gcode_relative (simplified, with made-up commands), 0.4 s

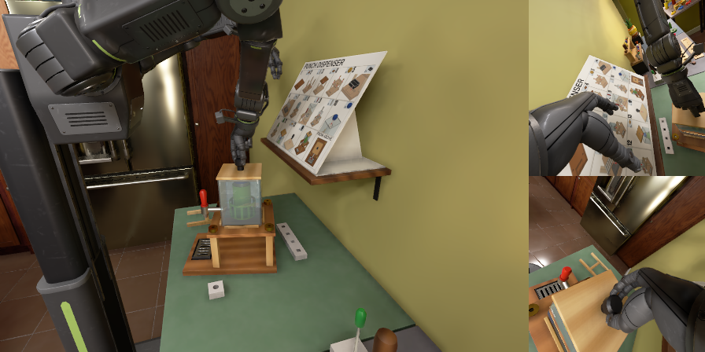R 375 -24 325, 1 -9 -100, -8 99 -9, 25, tips 9 21 104, 21 58 105, 6 59 105, -8 34 50, -18 33 45. L 493 101 554, 0 0 -100, -50 87 0, 79, tips 12 7 104, 20 -86 105, 6 -85 105, -8 -33 55, -18 -33 50. Base. Camera 243 -731 549, 26 90 -36, 96 -29 -2

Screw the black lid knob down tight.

T1 G91 G1 X-0.1 Y0.8 Z0.9 A-0.1 B0.0 C-9.2 S8.9
T1 M100 (thumb) 3.3 2.6 -2.4
T1 M100 (index) 0.2 -0.9 -0.8
T1 M100 (middle) 0.0 -2.8 -1.6
T1 M100 (ring) -0.9 1.6 -1.9
T1 M100 (little) -0.3 0.7 -1.1
T2 G91 G1 X0.0 Y0.1 Z0.0 A0.0 B0.0 C0.0 S79.5
